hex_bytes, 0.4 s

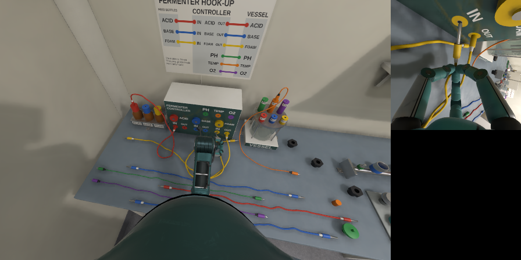R 125 643 391, 64 68 36, 76 -52 -39, 1, tips 0 -11 153, 6 4 152, -7 4 152. Base. Camera 695, 0 79 61, 100 0 0

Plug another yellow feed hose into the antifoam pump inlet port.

8217F8892800800800DB2800800800800800800800800800800800800
